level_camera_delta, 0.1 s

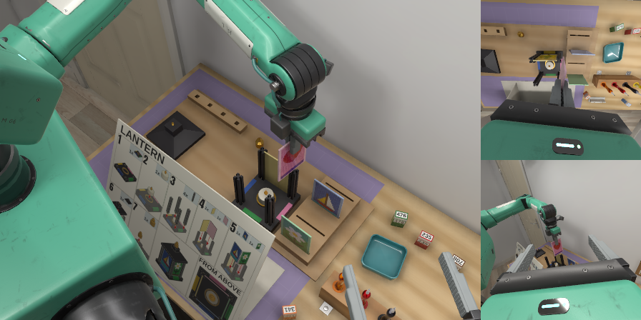R 166 562 196, -11 7 99, 99 -1 12, 110. L 66 762 521, 2 100 1, 65 -1 -76, 2. Camera 1035, -4 84 54, 100 5 0

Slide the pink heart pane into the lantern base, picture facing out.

R500500500500500500500 L485514489500483502498
